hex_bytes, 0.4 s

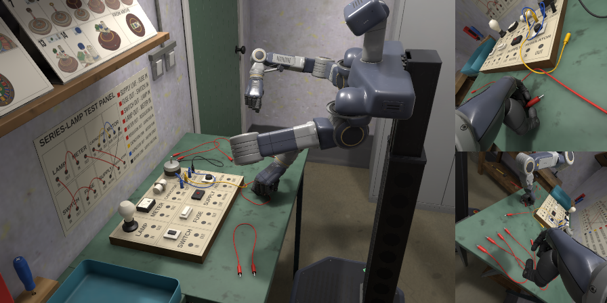R 101 715 1597, 0 100 0, -22 0 -98, 10, tips 17 30 106, 18 65 108, 6 44 74, -10 40 66, -21 39 60. L 100 879 1198, 0 100 -1, 93 0 38, 9, tips 18 -30 106, 18 -64 107, 6 -44 74, -10 -40 66, -22 -39 60. Base. Camera 874, -2 50 87, 100 5 0

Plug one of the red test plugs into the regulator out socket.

800800800800800800E6A800800800800800800800800800800800800800800800800800800800800800F767FF7CB7F880B8407FD800800800800800800800800800800800800
